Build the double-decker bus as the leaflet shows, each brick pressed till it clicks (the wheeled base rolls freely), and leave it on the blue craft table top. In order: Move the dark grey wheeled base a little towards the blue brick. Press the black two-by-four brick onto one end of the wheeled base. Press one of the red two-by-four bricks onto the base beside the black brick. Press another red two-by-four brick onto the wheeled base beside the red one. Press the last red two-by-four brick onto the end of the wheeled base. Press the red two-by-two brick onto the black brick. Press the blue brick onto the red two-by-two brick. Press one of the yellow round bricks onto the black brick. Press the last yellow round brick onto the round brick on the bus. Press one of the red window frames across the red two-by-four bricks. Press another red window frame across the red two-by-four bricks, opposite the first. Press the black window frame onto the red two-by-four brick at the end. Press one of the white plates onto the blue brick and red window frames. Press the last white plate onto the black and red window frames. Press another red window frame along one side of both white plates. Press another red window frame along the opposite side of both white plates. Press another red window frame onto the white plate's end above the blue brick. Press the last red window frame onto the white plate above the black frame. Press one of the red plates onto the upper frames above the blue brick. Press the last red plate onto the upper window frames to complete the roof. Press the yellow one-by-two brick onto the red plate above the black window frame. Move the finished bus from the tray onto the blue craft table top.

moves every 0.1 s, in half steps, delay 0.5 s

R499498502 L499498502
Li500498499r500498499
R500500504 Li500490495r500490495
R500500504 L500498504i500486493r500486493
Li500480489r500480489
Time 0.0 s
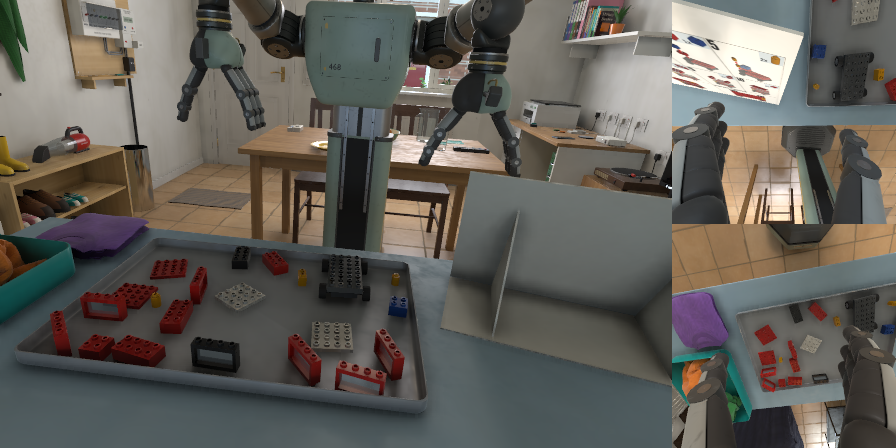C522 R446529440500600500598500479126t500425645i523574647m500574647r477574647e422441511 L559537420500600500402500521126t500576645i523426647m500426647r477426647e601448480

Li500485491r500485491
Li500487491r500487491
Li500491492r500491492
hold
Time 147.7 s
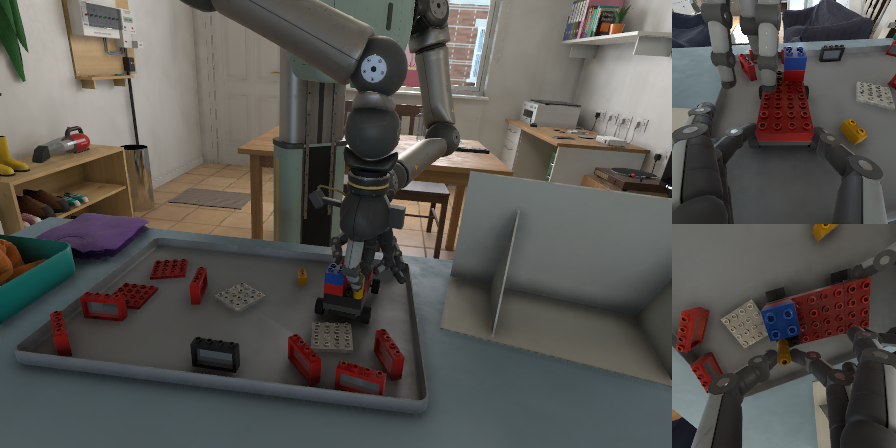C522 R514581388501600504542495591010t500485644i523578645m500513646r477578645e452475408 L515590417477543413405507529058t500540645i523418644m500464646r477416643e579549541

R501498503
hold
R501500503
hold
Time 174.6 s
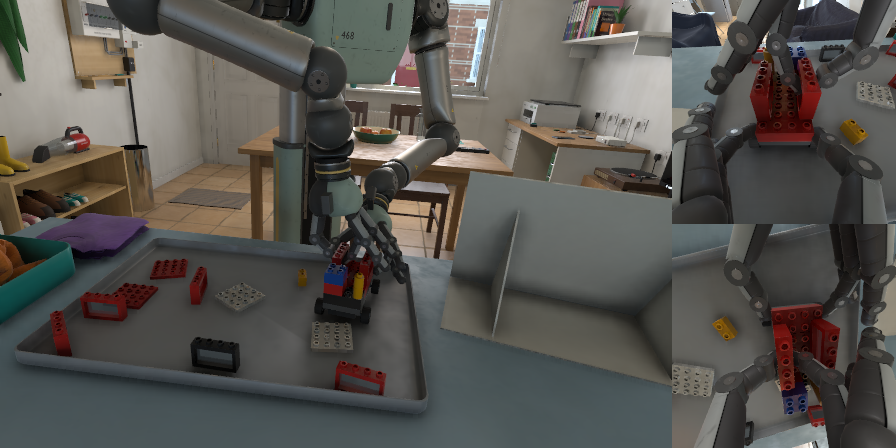C522 R506582408514599496596485474000t500491644i523590640m500505646r477584643e428483415 L515590417477543413405507529058t500540645i523418644m500464646r477416643e579549541

R502500496
R503502499
R504502502
R503502504
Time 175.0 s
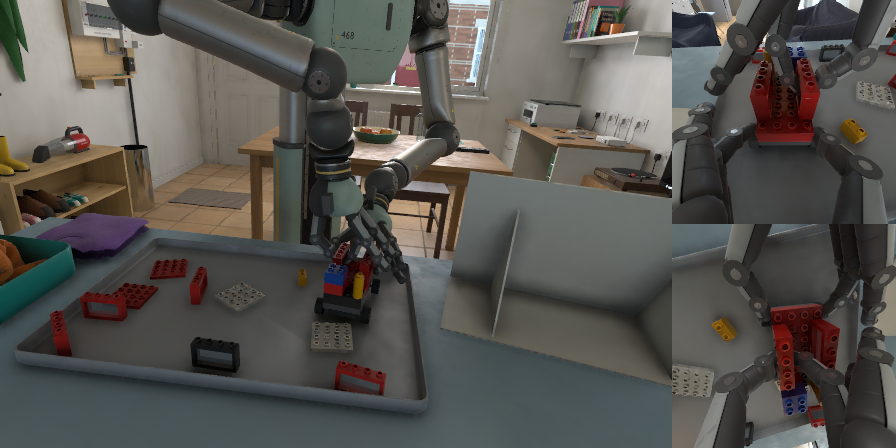C522 R506583409514599496596485474000t500492644i523590640m500506646r477584643e428483415 L516590418477543413405507529058t500540645i523418644m500464646r477416643e579549541

R502502505
R500504504
R499506502
R499510502
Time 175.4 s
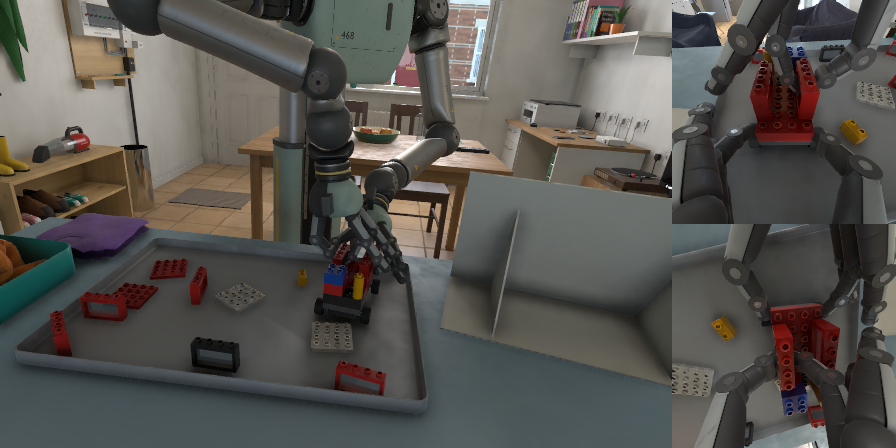C522 R506583408514599496596485474000t500492644i523590640m500506646r477584643e428483415 L515590417477543413405507529058t500540645i523418644m500464646r477416643e579549541

R499516502
R499518502
R501518503e508502497
R502518501
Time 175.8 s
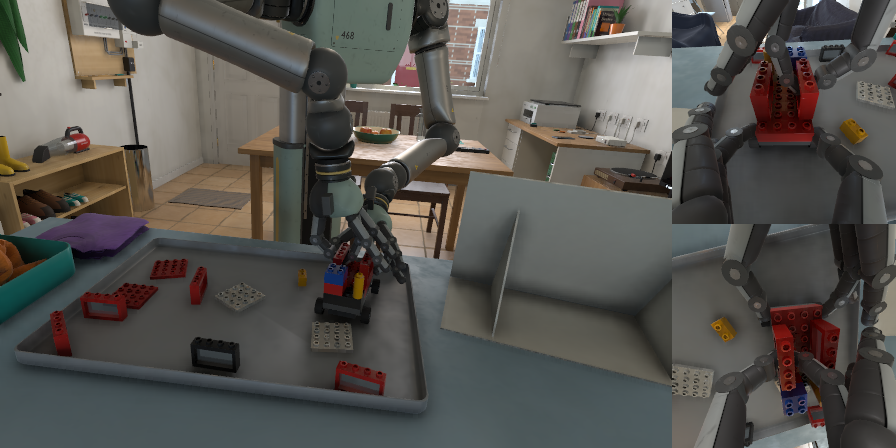C522 R506583408514599496596485474000t500492644i523590640m500506646r477584643e428483415 L516590418477543413405507529058t500540645i523418644m500464646r477416643e579549541

R502520501
hold
hold
R504510502
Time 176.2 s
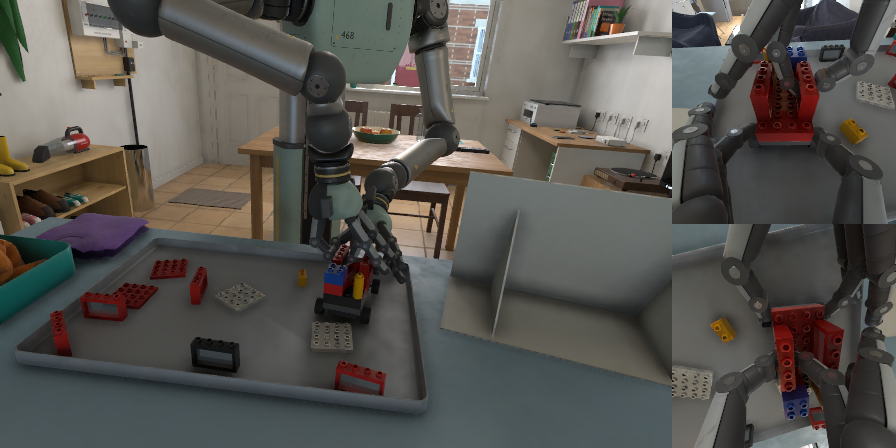C522 R506584408514599496596485474000t500493643i523590640m500506646r477584643e428483415 L515590418477543413405507529058t500540645i523418644m500463646r477416643e579549541

R504504502
R504502502
R504500502
hold
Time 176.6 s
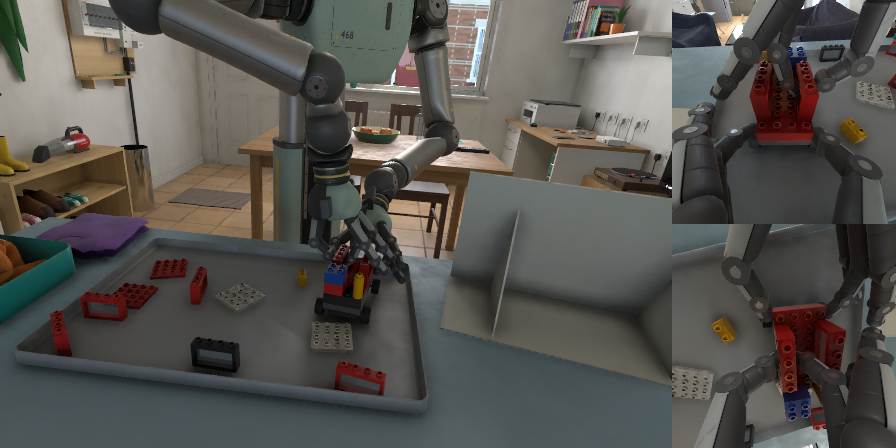C522 R506584408514599496596485474000t500494642i523590640m500507646r477584643e428483415 L515590418477543413405507529058t500540645i523418644m500463647r477416643e579549541

R504500502
hold
hold
R504496502t500505498m500491496r500503499
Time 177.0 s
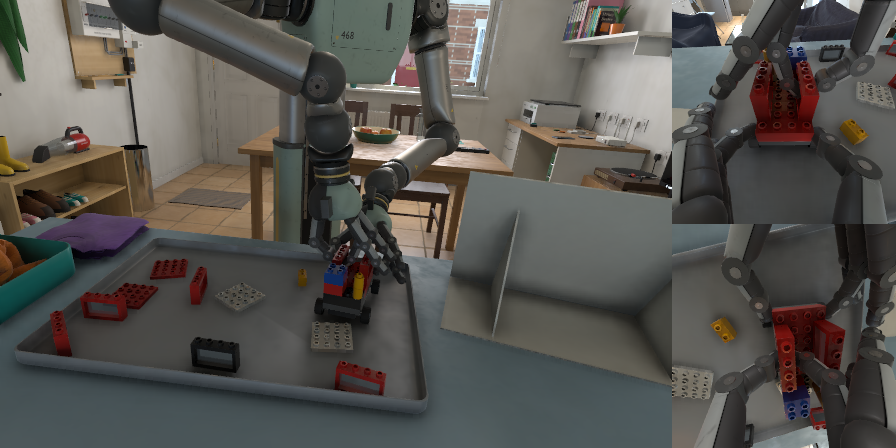C522 R506584408514599496596486474000t500493643i523590640m500507646r477584643e428483415 L515590417477543413405507529058t500540645i523418644m500463647r477416643e579549541

R504492502t500501500m500499500r500501500
R504488502t500499500m500501500
R504484502t500501499m500499499r500498501
R501488503t500501499m500499499r500499500
Rt500501499i500501499m500500499r500501500
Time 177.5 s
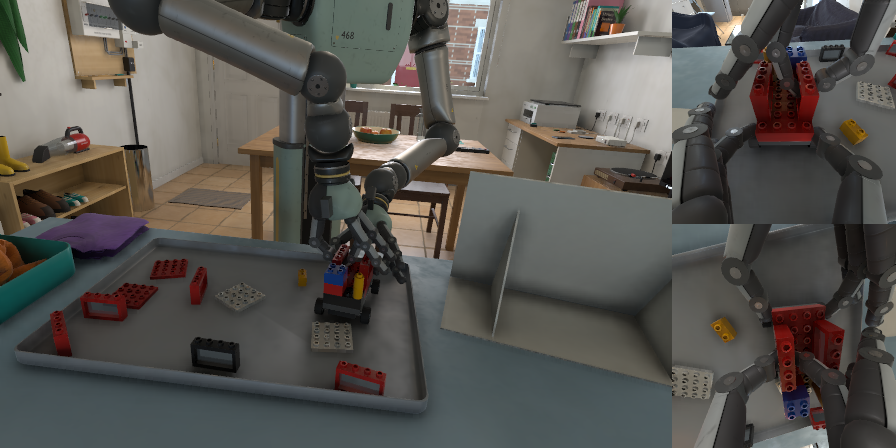C522 R506584408514599496596486474000t500493643i523590640m500507646r477584643e428483415 L515590417477543413405507529058t500540645i523418644m500463647r477416643e579549541

Rt500497499i500502498m500505499r500504498
Rt500491500i500506496m500510500r500510494
Rt500487500i500506496m500513500r500510493
Rt500487500i500512491m500509500r500507495
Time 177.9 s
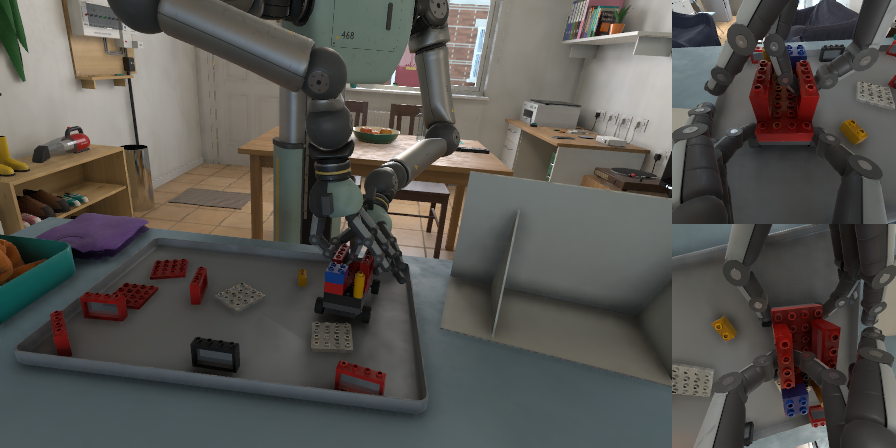C522 R506582408514599496596485474000t500490644i523590640m500508646r477584643e428482415 L516590417477543413405507529058t500540645i523418644m500463647r477416643e579549541

Rt500494501i500507494m500503501r500509493
R499498502t500500501r500508493
R497486501i500506495r500507494
R496472498t500498500m500503500
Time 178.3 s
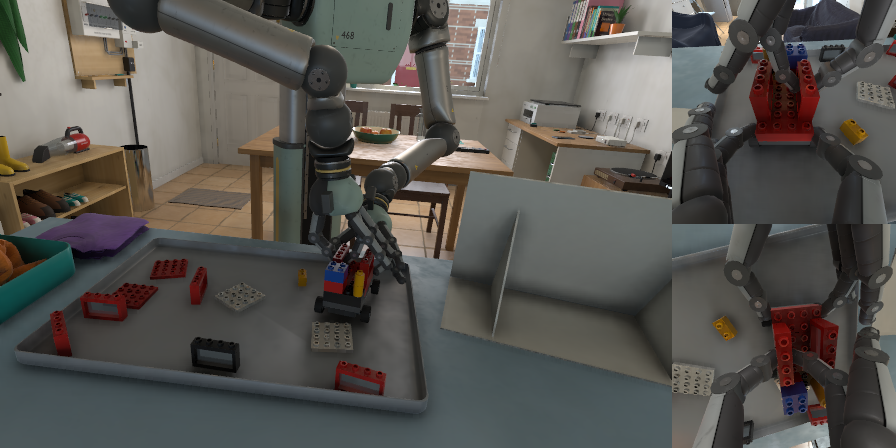C522 R506582408514599496596485474011t500485644i523590640m500514646r477590640e428482415 L515590417477543413405507529058t500540645i523418644m500463647r477416643e579549541

R487456486501500503500t500493500m500507500r500505495
R473446470501498503500t500490500m500510500r500503498
R456454447501496503500t500488500m500512500
R439474432502496505500t500488500m500512500r500504496
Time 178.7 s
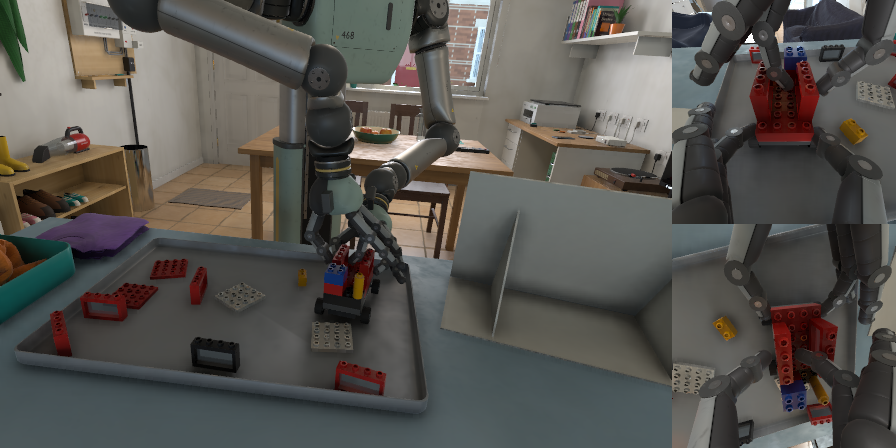C522 R506581408514599496596485474024t500478645i523598633m500520647r477597634e427482415 L515590417477543413405507529058t500540645i523418644m500463647r477416643e579549541

R432494423502496505500t500487500m500512500
R430508418502496505500t500487500m500512500e486490506
R429518420501494507500t500490500m500509500e494496503
R433522422499494506500r500501499e503502499
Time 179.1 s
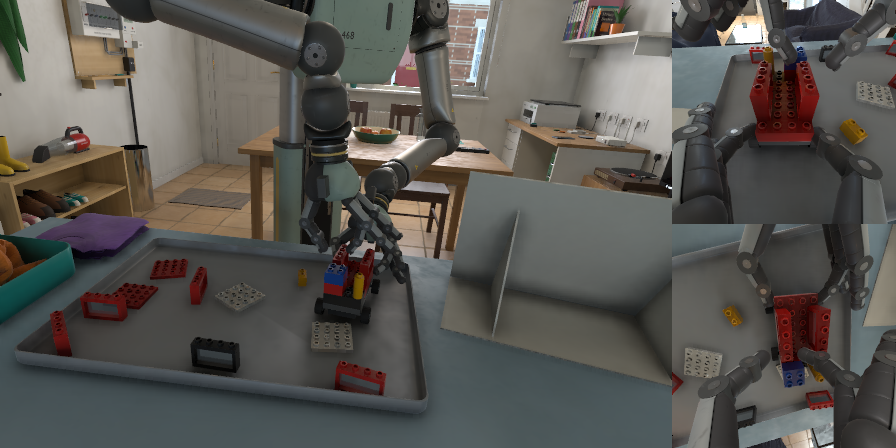C522 R502572403513599496596486475038t500472645i523603629m500527647r477599633e422477416 L515590417477543413405507529058t500540645i523418644m500463647r477416643e579549541

R432526423500496504500e510504494
R434526427500496504500
R438526429499496506500
R444526434499496506500
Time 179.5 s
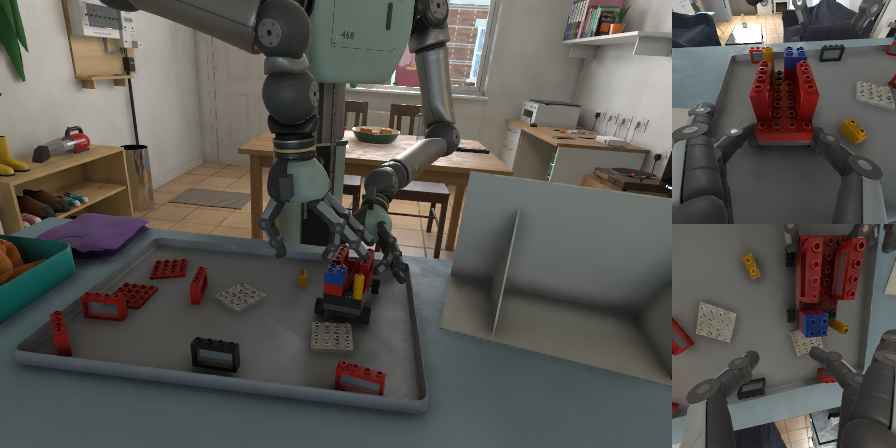C522 R487572386509600499597491478065t500458645i523603629m500541647r477602630e418475418 L515590417477543413405507529058t500540645i523418644m500463647r477416643e579549541

R457522453499496506500
R472516472500496504500
R487508486
R496502498
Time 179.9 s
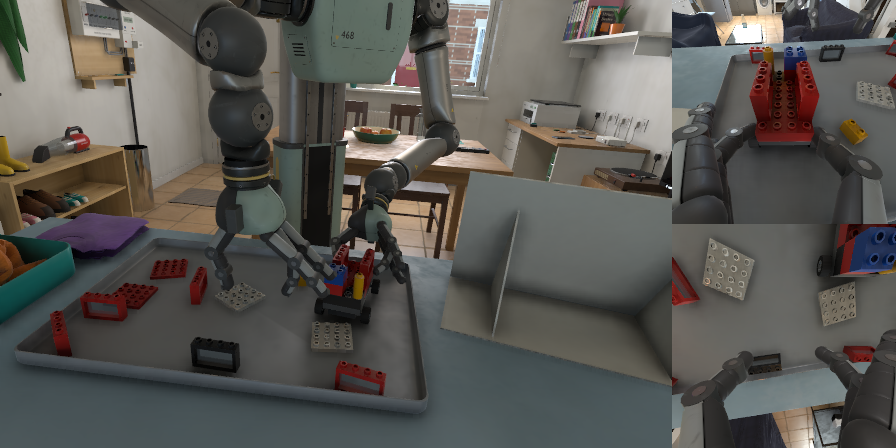C522 R470579367505600500598495482073t500454645i523603629m500544647r477602629e421476417 L515590417477543413405507529058t500540645i523418644m500463647r477416643e579549541

hold
R501498503
hold
R501498503
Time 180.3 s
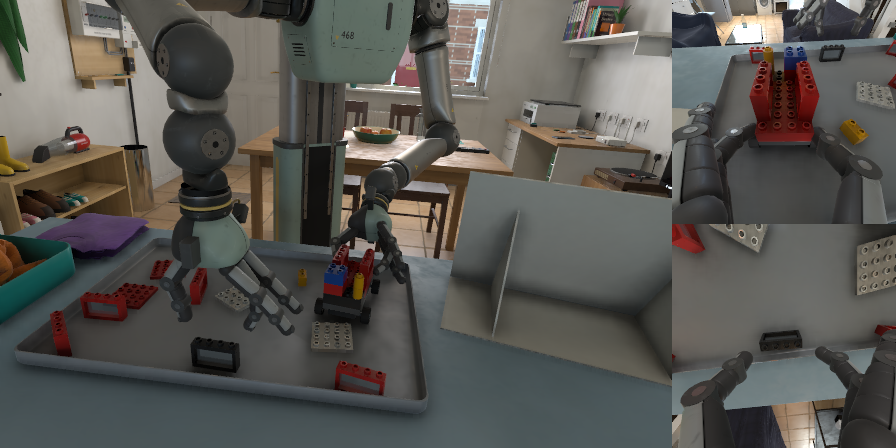C522 R463583359502600500599498485073t500454645i523603629m500544647r477602629e426478415 L515590417477543413405507529058t500540645i523418644m500463647r477416643e579549541

hold
hold
R501508503
R502520501
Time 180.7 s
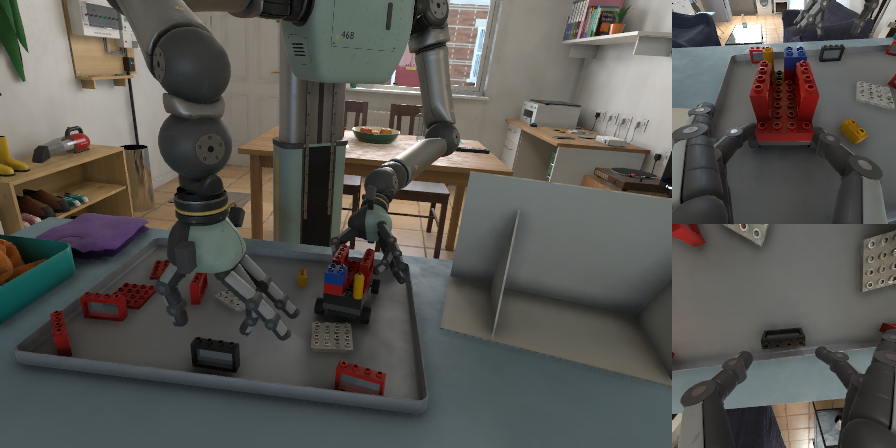C522 R463583359502600500599498485073t500454645i523603629m500544647r477602629e426478415 L515590417477543413405507529058t500540645i523418644m500463647r477416643e579549541

R502528501
R502530501
R501526503
R501520503
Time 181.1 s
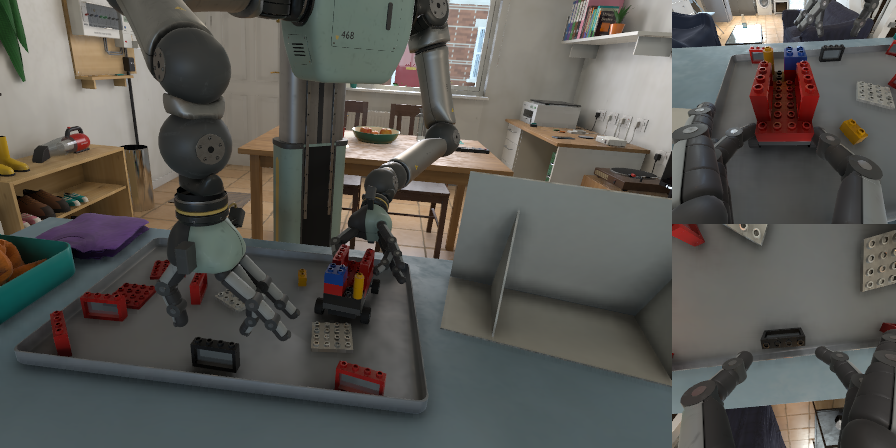C522 R463584359502600500599498485073t500454645i523603629m500544647r477602629e426479415 L515590417477543413405507529058t500540645i523418644m500463647r477416643e579549541

R501512503
R499504502
R499500502
hold
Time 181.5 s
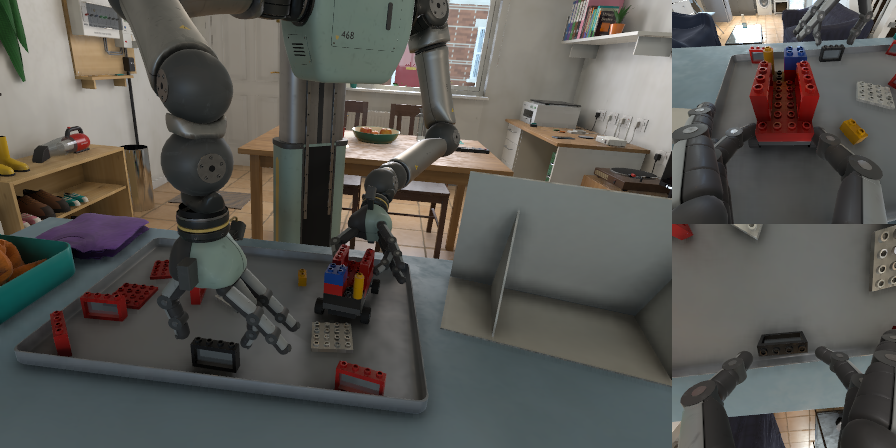C522 R463590358502600500599498485073t500454645i523603629m500544647r477602629e429482414 L515590417477543413405507529058t500540645i523418644m500463647r477416643e579549541

Rt500502500m500499500
Rt500505500m500496500
hold
Rt500505500m500495500
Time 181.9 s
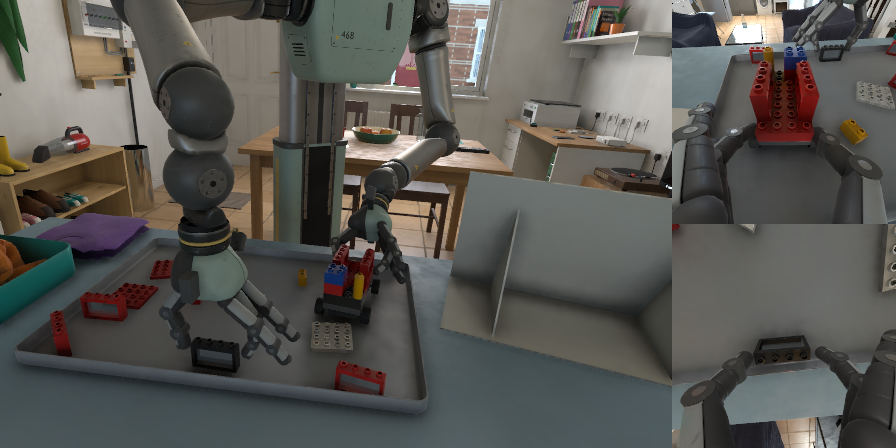C522 R463592358502600500599498485073t500454645i523603629m500544647r477602629e429483414 L515590417477543413405507529058t500540645i523418644m500463647r477416643e579549541

Rt500505500m500495500
Rt500505500m500495500
Rt500505500m500495500
Rt500506499m500490498r500499501
Rt500518496i500497503m500471492r500497503
Rt500530492i500494505m500455483r500494505
